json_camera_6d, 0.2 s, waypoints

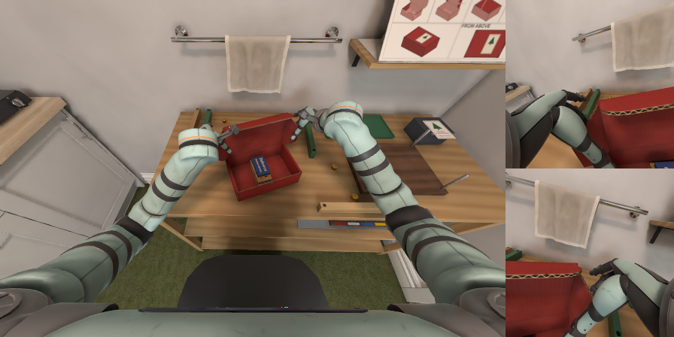R 143 -149 584, -50 29 82, 28 -84 46, 72, tips 10 -20 99, 18 88 104, 4 40 101. L -103 -93 542, 35 14 93, 64 69 -34, 76, tips 9 17 100, 20 -102 98, 4 -41 101. Base. Head 0 50. Camera 584, 0 -58 -82
{"right": {"position": [0.143, -0.149, 0.584], "rotation": [-0.821, -0.459, -0.338, 0.280, -0.841, 0.463], "gripper": 0.072, "thumb": [0.010, -0.020, 0.099], "index": [0.018, 0.088, 0.104], "middle": [0.004, 0.040, 0.101]}, "left": {"position": [-0.103, -0.093, 0.542], "rotation": [0.687, -0.711, -0.152, 0.638, 0.690, -0.341], "gripper": 0.076, "thumb": [0.009, 0.017, 0.100], "index": [0.020, -0.102, 0.098], "middle": [0.004, -0.041, 0.101]}, "base": [0.000, 0.000, 0.000], "head": [0.002, 0.874]}

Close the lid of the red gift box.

{"right": {"position": [0.139, -0.146, 0.582], "rotation": [-0.840, -0.365, -0.401, 0.169, -0.879, 0.447], "gripper": 0.070, "thumb": [0.009, -0.018, 0.100], "index": [0.018, 0.091, 0.104], "middle": [0.004, 0.040, 0.100]}, "left": {"position": [-0.095, -0.089, 0.540], "rotation": [0.725, -0.666, -0.176, 0.594, 0.734, -0.328], "gripper": 0.076, "thumb": [0.008, 0.017, 0.100], "index": [0.020, -0.104, 0.097], "middle": [0.004, -0.040, 0.101]}, "base": [0.000, 0.000, 0.000], "head": [0.001, 0.874]}
